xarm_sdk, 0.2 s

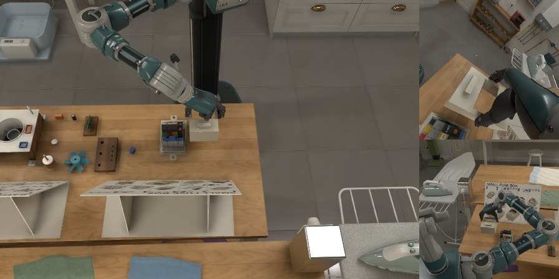R 489 -256 173, 0 0 -100, 35 94 0, 88, tips 15 -5 125, 24 98 125, 6 98 125, -10 41 58, -21 40 53. Base. Camera 1096 -512 1172, -44 21 -87, 38 92 2
arm.set_servo_cartesian([489.4, -256.1, 172.5, -179.9, 0.1, 159.2])
arm.set_gripper_position(776)
arm.move_thumb(14.8, -4.6, 124.6)
arm.move_index(23.8, 98.0, 125.5)
arm.move_middle(6.5, 98.1, 125.2)
arm.move_ring(-9.6, 40.9, 57.6)
arm.move_little(-21.3, 40.3, 52.5)
base.move(0.0, 0.0, 0.0)

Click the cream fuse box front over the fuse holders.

arm.set_servo_cartesian([461.3, -309.6, 190.9, -179.8, -0.1, 159.3])
arm.set_gripper_position(643)
arm.move_thumb(15.4, 16.1, 126.7)
arm.move_index(23.6, 87.0, 126.4)
arm.move_middle(6.3, 86.3, 125.1)
arm.move_ring(-9.6, 41.7, 55.9)
arm.move_little(-21.0, 40.3, 52.5)
base.move(-0.2, -0.1, 0.0)
